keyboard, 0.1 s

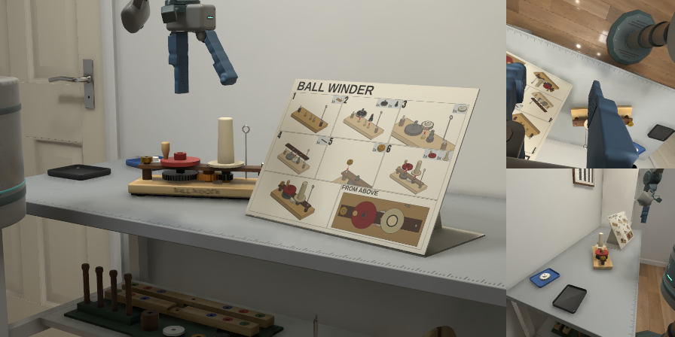R -127 104 1448, 0 100 0, -85 0 52, 90. Base. Camera 367, 0 18 98, 100 1 0

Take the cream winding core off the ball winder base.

> a1 B 6 11 0.0
